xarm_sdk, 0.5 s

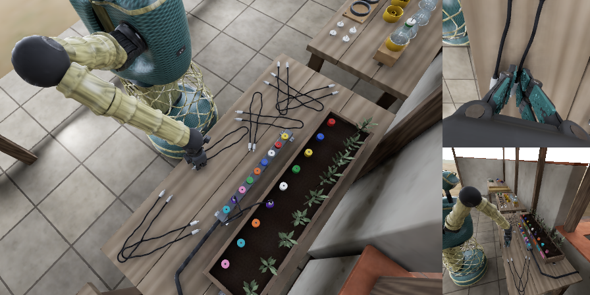R 566 -361 18, 0 0 -100, 94 -34 0, 11. Camera 931 -605 1100, -28 30 -91, 81 59 -5
arm.set_servo_cartesian([566.3, -361.0, 17.7, -180.0, 0.0, 70.2])
arm.set_gripper_position(86)

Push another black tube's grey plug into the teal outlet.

arm.set_servo_cartesian([568.2, -362.7, 37.4, -179.9, 0.0, 71.0])
arm.set_gripper_position(0)
